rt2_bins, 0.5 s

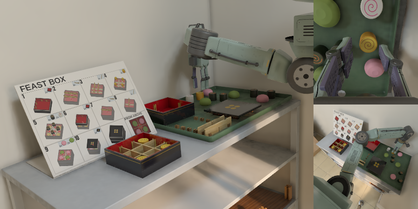R 815 -191 76, 0 0 -100, 100 -4 0, 46. Base. Camera -222 1027 458, 71 -64 -28, -69 -72 -10

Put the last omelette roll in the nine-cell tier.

0 131 130 119 127 128 128 158 128 128 128
